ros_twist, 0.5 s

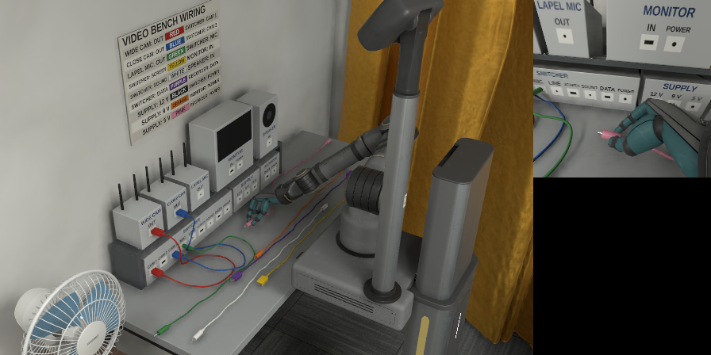R 457 -59 33, 16 63 -76, 97 -25 0, 2, tips 13 29 105, 13 49 106, 5 37 54. Base. Camera -454 1285 1174, 46 -72 -52, -84 -54 0

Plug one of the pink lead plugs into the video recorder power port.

twist: {linear: {x: 0.005, y: -0.001, z: -0.020}, angular: {x: 0.00, y: 0.00, z: 0.00}}
gripper: {position: 0.000}
thumb: {thumb_x: -0.001, thumb_y: 0.000, thumb_z: 0.000}
index: {index_x: -0.002, index_y: 0.000, index_z: 0.000}
middle: {middle_x: 0.000, middle_y: 0.000, middle_z: 0.000}
cmd_vel: {linear: {x: 0.000, y: 0.000}, angular: {z: 0.000}}
